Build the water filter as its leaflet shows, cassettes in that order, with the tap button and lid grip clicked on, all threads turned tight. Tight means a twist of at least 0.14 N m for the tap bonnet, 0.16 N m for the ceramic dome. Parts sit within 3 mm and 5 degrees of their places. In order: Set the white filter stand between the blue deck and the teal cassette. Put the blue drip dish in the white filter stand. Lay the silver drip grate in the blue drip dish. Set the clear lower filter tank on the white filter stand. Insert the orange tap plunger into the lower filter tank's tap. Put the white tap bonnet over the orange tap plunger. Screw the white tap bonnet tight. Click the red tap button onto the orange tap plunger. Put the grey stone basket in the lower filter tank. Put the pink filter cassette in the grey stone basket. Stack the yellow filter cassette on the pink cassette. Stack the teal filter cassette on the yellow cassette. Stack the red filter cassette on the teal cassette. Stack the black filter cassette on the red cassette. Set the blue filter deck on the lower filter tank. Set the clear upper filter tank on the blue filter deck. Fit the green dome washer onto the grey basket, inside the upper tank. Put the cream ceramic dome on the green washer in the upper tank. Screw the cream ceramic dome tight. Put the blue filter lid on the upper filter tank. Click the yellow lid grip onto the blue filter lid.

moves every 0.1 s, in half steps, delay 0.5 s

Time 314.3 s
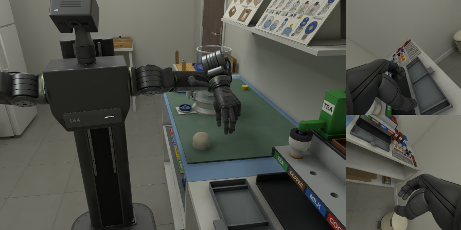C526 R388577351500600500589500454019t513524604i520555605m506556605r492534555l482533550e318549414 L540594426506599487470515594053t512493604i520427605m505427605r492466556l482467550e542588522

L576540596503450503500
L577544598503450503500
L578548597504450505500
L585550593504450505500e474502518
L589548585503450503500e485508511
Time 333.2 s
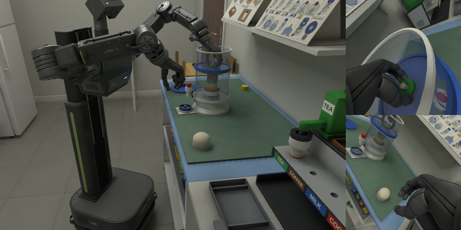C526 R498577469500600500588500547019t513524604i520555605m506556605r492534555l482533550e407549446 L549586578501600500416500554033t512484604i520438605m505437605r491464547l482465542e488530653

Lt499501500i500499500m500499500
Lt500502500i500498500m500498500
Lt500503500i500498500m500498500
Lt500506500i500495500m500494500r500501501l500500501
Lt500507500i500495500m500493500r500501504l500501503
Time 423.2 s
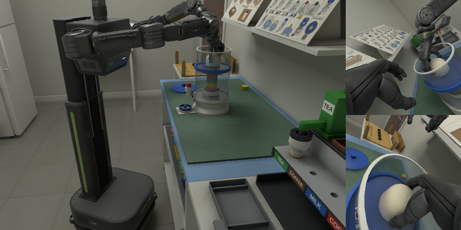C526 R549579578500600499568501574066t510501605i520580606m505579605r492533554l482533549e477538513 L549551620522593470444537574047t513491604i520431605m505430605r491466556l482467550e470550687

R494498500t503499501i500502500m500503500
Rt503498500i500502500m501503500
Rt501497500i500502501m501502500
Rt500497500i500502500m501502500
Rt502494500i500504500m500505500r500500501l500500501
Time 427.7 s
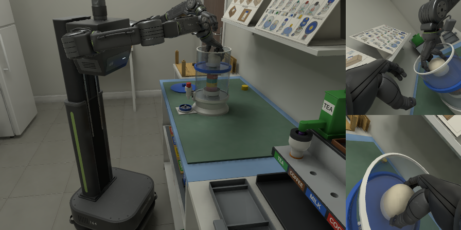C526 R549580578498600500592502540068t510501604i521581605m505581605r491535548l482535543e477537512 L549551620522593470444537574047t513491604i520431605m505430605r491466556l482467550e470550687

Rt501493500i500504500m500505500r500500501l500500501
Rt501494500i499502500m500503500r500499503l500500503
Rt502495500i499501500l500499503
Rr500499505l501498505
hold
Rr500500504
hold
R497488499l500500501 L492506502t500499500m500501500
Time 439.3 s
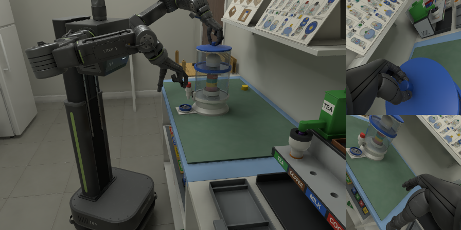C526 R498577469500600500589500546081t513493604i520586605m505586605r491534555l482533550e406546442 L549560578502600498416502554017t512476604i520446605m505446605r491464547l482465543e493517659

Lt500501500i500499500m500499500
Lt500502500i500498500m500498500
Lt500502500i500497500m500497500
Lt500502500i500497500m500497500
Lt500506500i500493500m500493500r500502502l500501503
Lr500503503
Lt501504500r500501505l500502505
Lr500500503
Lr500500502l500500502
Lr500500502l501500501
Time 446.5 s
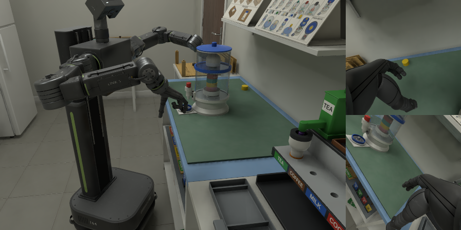C526 R498601469500600500589500546081t513493604i520586605m505586605r491534555l482533550e406571442 L560608629520593470417500444056t512495605i520426606m505426605r492466555l482467550e477565683

L494482548499472498500
L494484569499464496500
L499492592497460497500e474516518
L509502610497466497500e467522523
L526516616497488497500e471524520
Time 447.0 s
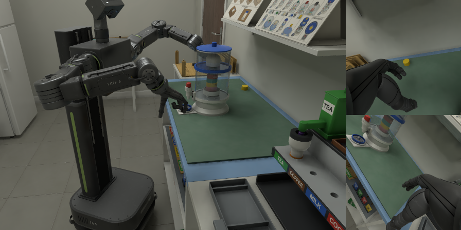C526 R498601469500600501589500546081t513493604i520586605m505586605r491534555l482533550e406571442 L560607631522593471420500440056t512495605i520426606m505426605r492466555l482467550e476555681

L543532606497512497500e478534517
L564546583496532495500e496570514
L575554558498536494500e518638505
L573556534498522494500e540702481
L568556510499504496500e553694461
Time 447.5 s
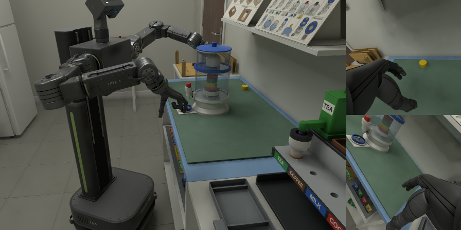C526 R498601469500600501589500546081t513493604i520586605m505586605r491534555l482533550e406570442 L562606648529592475435500424056t512495605i520426606m505426605r492466555l482467550e471559685

L565554494497490497500e560654444
L574556481497478497500e573618425
L587558471499466496500e588596406
L605558467499460496500
L620558467498460494500
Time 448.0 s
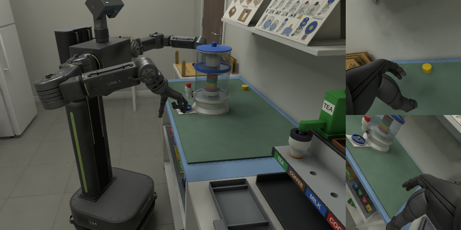C526 R498601469500600500589500546081t513493604i520586605m505586605r491534555l482533550e406570442 L575615660527591468423500436056t512495605i520426606m505426605r492466555l482467550e474584685

L621550473498468494500
L613544479498478494500
L595534487501486496500
L575528491
R496498501 L549518495501496497500
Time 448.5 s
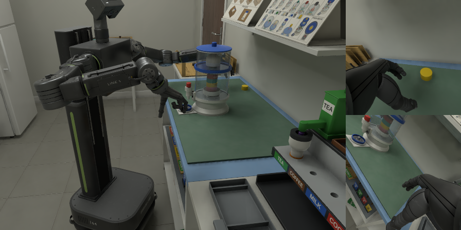C526 R498601469500600500589500546081t513493604i520586605m505586605r491534555l482533550e406571442 L593627656535589472438499422056t513495605i520426605m505426605r492466555l482467550e490603667

hold
hold
L500502500
hold
hold
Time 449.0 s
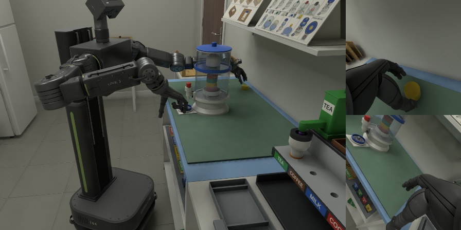C526 R498601469500600500589500546081t513493604i520586605m505586605r491534555l482533550e406571442 L612634653539588474446500416056t513495605i520426605m505426605r492466555l482467550e506599645

L496512499
L496524499
L496532499
L496534499
L496530501
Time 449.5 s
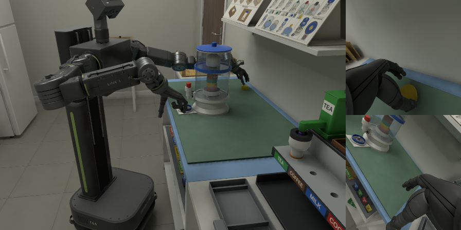C526 R498601469500600500589500546081t513493604i520586605m505586605r491534555l482533550e406571442 L614634653540588475446500416056t513495605i520426605m505426605r492466555l482467550e507598642

L496524501t500497500i500502500m500503500
L496516501t500491500i500508500m500508500
L496510499t500488500i500511500m500512500
Lt500489500i500511500m500512500
Lt500499500i500501500m500501500
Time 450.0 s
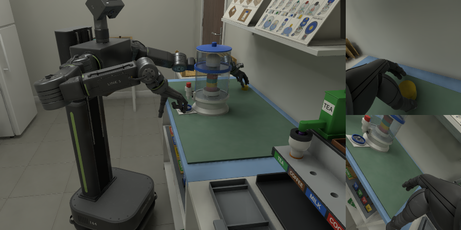C526 R498601469500600500589500546081t513493604i520586605m505586605r491534555l482533550e406571442 L613640653540588475446500416056t513495605i520426605m505426605r492466555l482467550e507600641

Lt500494499i499501499m500502499r500500499
Lt501487497i499503499m500504498r500500497l501500498
Lt501484497i499507499m500507498
hold
Lt500485497i499510499m500510498r500500498l501500498
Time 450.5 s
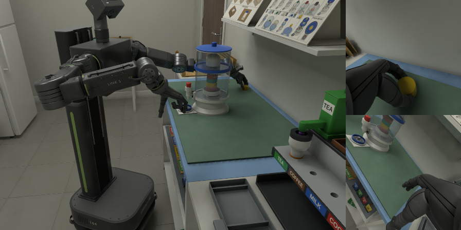C526 R498601469500600500589500546081t513493604i520586605m505586605r491534555l482533550e406571442 L613642653540588475446500416038t513487605i520437606m505436606r492466555l482467550e507600640

Lr500500498
Lr500500498l500500498
hold
L496498499t501483497i500507499r500500498l500500498
hold
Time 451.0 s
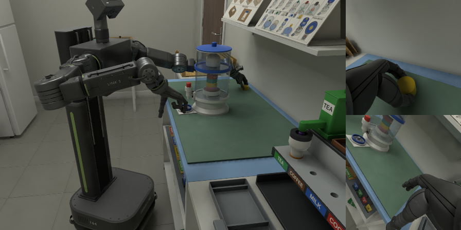C526 R498601469500600500589500546081t513493604i520586605m505586605r491534555l482533550e406571442 L613642653540588475446500416036t513484604i520436605m506436605r492466552l483467548e507600640

hold
Lm499509498r500499498l500499499
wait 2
L493476498500502500500
L490454495500506500500r500499499l500499499
L472432486500510500500
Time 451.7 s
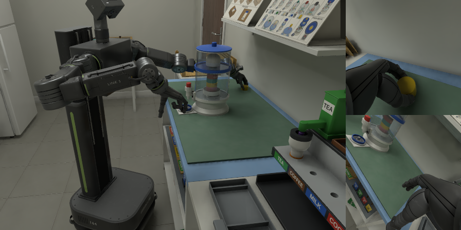C526 R498601469500600500589500546081t513493604i520586605m505586605r491534555l482533550e406571442 L613642652540588475446500416035t513485604i520437606m505436605r492466548l482466544e507600641

L454420474500514500500
L433410460500520500500
L420402452500524500500
L412398446498526501500
L409394444498526501500e457480572
L409394443498526501500e462454575
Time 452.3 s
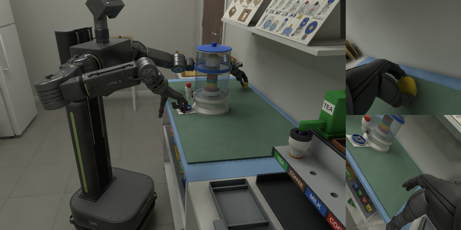C526 R498601469500600501589500546081t513493604i520586605m505586605r491534555l482533550e406571442 L610634651539588474443500418035t513485604i520437606m505436605r492465547l482465543e504602647

L409392443500528500500e465430576
L409396443501528502500e468416571
L409396444499528503500e467412563
L409396444499526503500e470414551
L409396444499526503500e473412542
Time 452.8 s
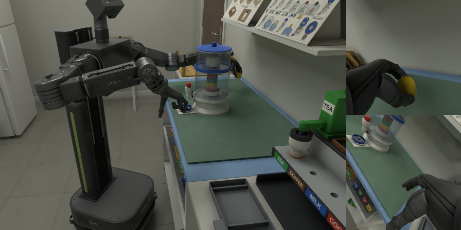C526 R498601469500600501589500546081t513493604i520586605m505586605r491534555l482533550e406571442 L594615641535588468431501428035t513485604i520437606m505436605r492465547l482465543e494601662

L409394444499526503500e475412535
L409396444499526503500
L412398448499526503500
Re503500501 L416402451498526501500e470410518
L418404452498524501500e469410514
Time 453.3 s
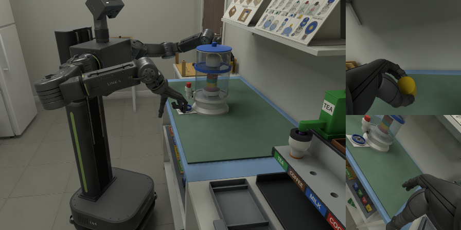C526 R498601469500600500589500546081t513493604i520586605m505586605r491534555l482533550e406570442 L577594629529588463419502441035t513485604i520437606m505436605r492465547l482465543e488585674

L418404452498524501500e468410510
L417402450499524503500e471414503
L417398448499524503500e472412496
L416396445499524503500i498508498r499499500e476412489
L416394440498524501500e474412485
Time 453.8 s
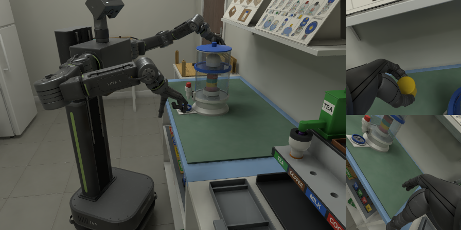C526 R498601469500600500589500546081t513493604i520586605m505586605r491534555l482533550e406571442 L560575619522588459410501456035t513485604i520437606m505436605r492465547l482465543e483568679

L419394435500526500500e478410476
L424394430500526500500e482410468
L439402418500526500500e491412457
L464416404498526501500e505416442
L503448401498526501500e522432437
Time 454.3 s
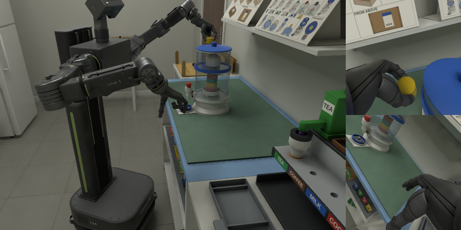C526 R498601469500600501589500546081t513493604i520586605m505586605r491534555l482533550e407571442 L544556608514588455404500471035t513485604i520437605m505436605r491464547l482465543e478551678

L547492410498526501500e540458439
L574530427500524500500
L581556445499522498500
L570564462497518499500
L551562476497516499500
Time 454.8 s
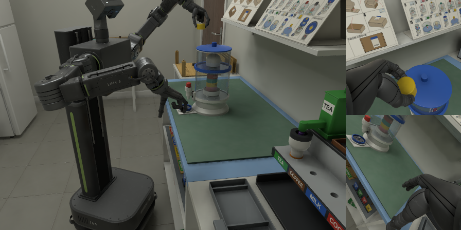C526 R498601469500600500589500546081t513493604i520586605m505586605r491534555l482533550e407571442 L534538592506588454401500488035t513485604i519437605m505436605r491464547l482465543e477534670

L529548487
L515530493
L504514499t500483497i500508499
hold
hold
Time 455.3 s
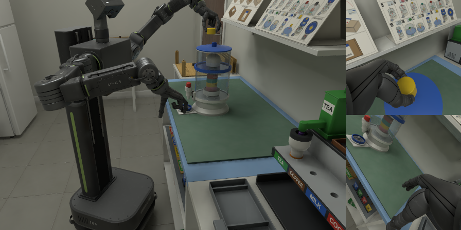C526 R498601469500600500589500546081t513493604i520586605m505586605r491534555l482533550e406571442 L547547580498588453400500502035t513485604i519437605m505436605r491464547l482465543e485534662

hold
hold
hold
L499500503
hold
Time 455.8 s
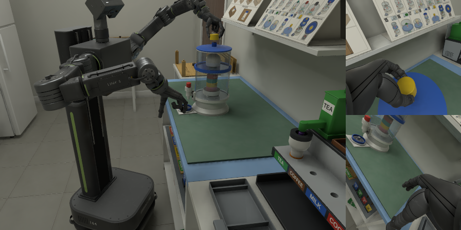C526 R498601469500600501589500546081t513493604i520586605m505586605r491534555l482533550e406571442 L549550579498588453400500505035t512485605i520437605m505436605r491464547l482465543e487535662

hold
L501502502502502499500
L501506502505502503500
L500510500508500504500
L500512500508500506500
L500512500508500504500
L500512500
L498512501
L498512501
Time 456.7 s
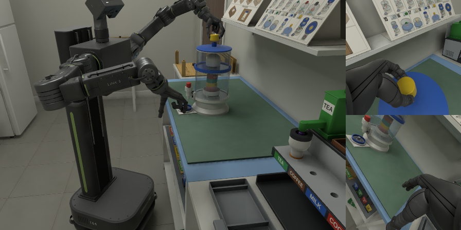C526 R498601469500600501589500546081t513493604i520586605m505586605r491534555l482533550e406571442 L549552579497589455400499505035t511485605i520437605m505436605r491464547l482465543e487535661

L499514503
L499514503
L499514503t502483496e498500501
L498514501
L498514501
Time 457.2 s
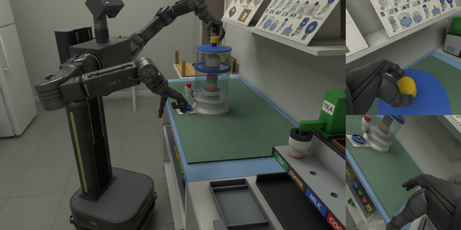C526 R498601469500600501589500546081t513493604i520586605m505586605r491534555l482533550e406571442 L550554579495590458400497505035t512485605i520437605m505436605r491464547l482465543e488535660

L498512501
L499510503
hold
L496504501
hold
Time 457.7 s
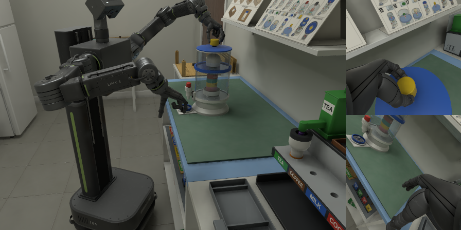C526 R498601469500600501589500546081t513493604i520586605m505586605r491534555l482533550e406571442 L550557579495590458400497505035t512485604i520437605m505436605r491464547l482465543e488536661

hold
L499498503
hold
hold
L498500501
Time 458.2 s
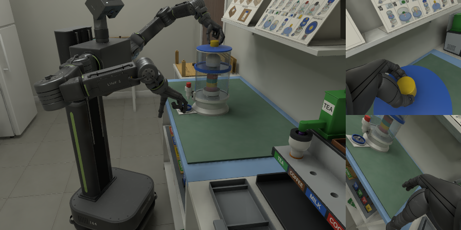C526 R498601469500600501589500546081t513493604i520586605m505586605r491534555l482533550e406571442 L550558579495590458400497505035t512485604i520437605m505436605r491464547l482465543e488536661

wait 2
Lt502477494i498511497m500512496
L498504501t504465487i498518495m500518493
L498508501t505461484i498520494m500520492
L498510501t505460483i498521494m500521492
L498512501
L498514501t504460483
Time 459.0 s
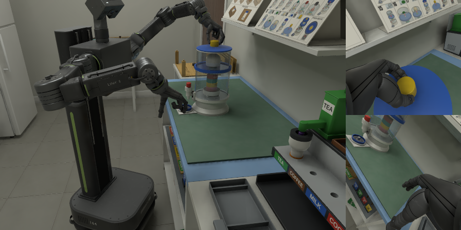C526 R498601469500600501589500546081t513493604i520586605m505586605r491534555l482533550e406571442 L550558579495590458400497505035t512485604i520437605m505437605r491464547l482465543e488536661

L498518501
L500520500
L500524500t503462484i496520494m498520493
L500526500
L500530500i497519495
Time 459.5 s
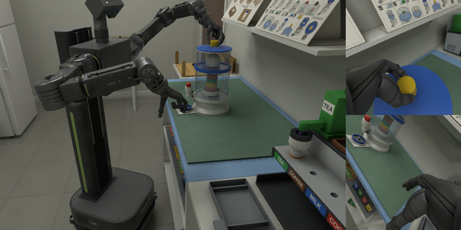C526 R498601469500600500589500546081t513493604i520586605m505586605r491534555l482533550e407571442 L549559579496590457400498505034t513484604i521438605m506437605r491464547l482465543e488537662

L500532500
L500534500t503461483i497520494
L500536500
L500538500
L502540499
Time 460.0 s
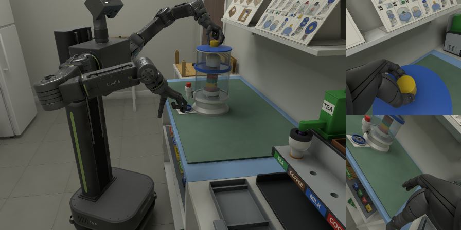C526 R497601469500600501589499546081t513493604i520586605m505586605r491534555l482533550e407571442 L549559579496590457400498505033t514484604i521438605m505437604r491464547l482465543e488537662

L502542499
L505502503501500502500
L504502501501500504500
L504502501
hold
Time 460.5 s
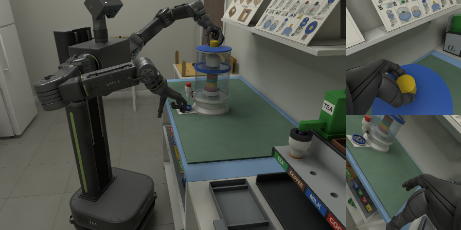C526 R497601469500600501589499546081t513493604i520586605m505586605r491534555l482533550e407571442 L549560579497590457400500506033t515483604i521438605m505437603r491464547l482465543e488538663

hold
hold
L501502502501498504500
L501500502t503462485i498518495m500518495
Lt503463486m500517495
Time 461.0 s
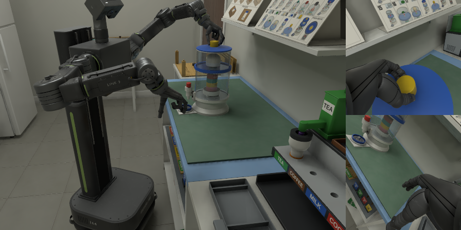C526 R498601469500600501589500546081t513493604i520586605m505586605r491534555l482533550e407571442 L549560579496590457400499506033t515484604i520438605m504438604r491464547l482465543e488538662

Lt503464486i498517496
Lt503466487i497516496m500516495
Lt502467489i497515497m500515496
Lt502468489
Lt502469490i498514497
Lt502476494i499511498m500511498
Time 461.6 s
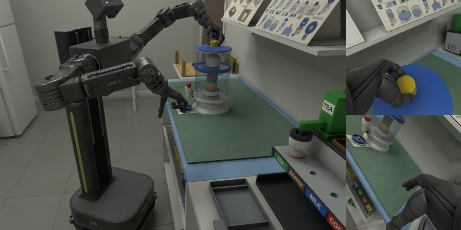C526 R498601469500600501589500546081t513493604i520586605m505586605r491534555l482533550e407571442 L549560579496590458400498505034t514485605i520438605m504438604r491464547l482465543e488537662

L499500503t501491499i500504500m500504500
Lt500501500i500499500m500499500
Li500498500
Lt500501500i499498500m500498500
Lt500501500i500497500m500498500
Lt500505499i500495500m500494500r500501501l500500501
L498498501t499509499i500491500m500487501r500501504l500500502
Lt499506500i500494500m501489501r500501503l500501503
Lt499502500m501491501r500501505l501502505
Lr500501504
Lm500501500r500501504l500500502
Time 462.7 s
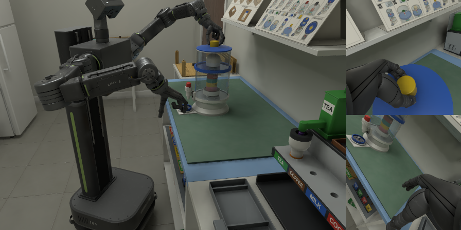C526 R498601469500600501589500546081t513493604i520586605m505586605r491534555l482533550e406571442 L550560579495590458400497505042t514489605i520434605m504434604r491464547l482465543e488537662

Lt500499500m500504500l500500501
L497496503t500504500i499496500m500501500l500500501
R498500501 L497478505t500509500i499490500m500493500r500500501
L499458511t500514500i500485500m500487500
L503442529t500514499i500487499m500487500l501500501
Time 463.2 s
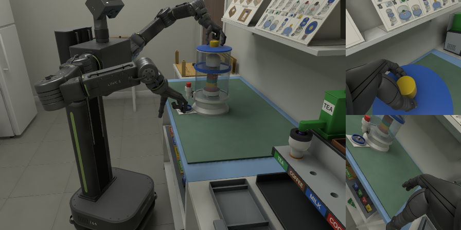C526 R498601469500600501589500546081t513493604i520586605m505586605r491534555l482533550e406571442 L550560579495590458400497505056t513494604i520428606m505423605r491466554l482467548e488537662

L505436551
L507436571i500497499e482496516
L508440579
L506450573
L504460561
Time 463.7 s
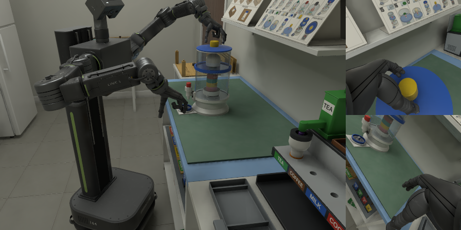C526 R498602469500600501589500546081t513493604i520586605m505586605r491534555l482533550e406571442 L550555580495590458400497505080t513507604i520414605m505414606r491466555l482467549e488536661

L502474541
hold
hold
L499498503
hold
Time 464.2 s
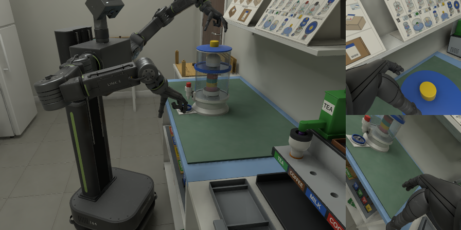C526 R498601469500600501589500546081t513493604i520586605m505586605r491534555l482533550e406571442 L552544594495590457400497505080t513511603i520411604m505410605r491466556l482467550e485537665

hold
hold
hold
hold
hold
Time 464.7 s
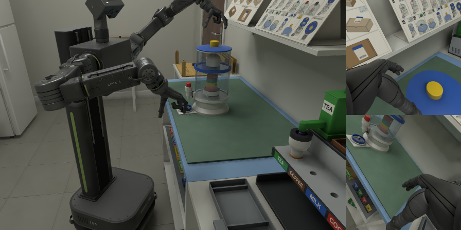C526 R498602469500600501589500546081t513493604i520586605m505586605r491534555l482533550e406571442 L552542596495590457400497505080t513511603i520411604m505410605r491466556l482467550e484537666

hold
hold
hold
hold
hold
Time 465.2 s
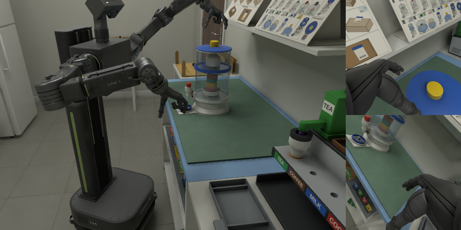C526 R498602469500600501589500546081t513493604i520586605m505586605r491534555l482533550e406571442 L552542596495590458400497505080t513511603i520411604m505410605r491466556l482467550e484537666

done
